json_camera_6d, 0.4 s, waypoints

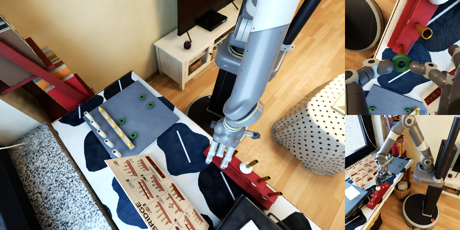R 207 119 684, 4 50 87, -35 82 -45, 28, tips 0 -28 158, 30 95 176, 0 23 160, -30 95 176. Base. Camera 831, -4 -50 -87
{"arm": {"position": [0.207, 0.119, 0.684], "rotation": [0.936, 0.283, -0.209, -0.349, 0.819, -0.455], "gripper": 0.028, "thumb": [0.000, -0.028, 0.158], "index": [0.030, 0.095, 0.176], "middle": [0.000, 0.023, 0.160], "ring": [-0.030, 0.095, 0.176]}, "base": [0.000, 0.000, 0.000]}

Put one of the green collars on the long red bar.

{"arm": {"position": [0.209, 0.142, 0.726], "rotation": [0.936, 0.282, -0.209, -0.349, 0.817, -0.459], "gripper": 0.013, "thumb": [0.000, -0.024, 0.156], "index": [0.030, 0.095, 0.176], "middle": [0.000, 0.016, 0.157], "ring": [-0.030, 0.094, 0.176]}, "base": [0.000, 0.000, 0.000]}
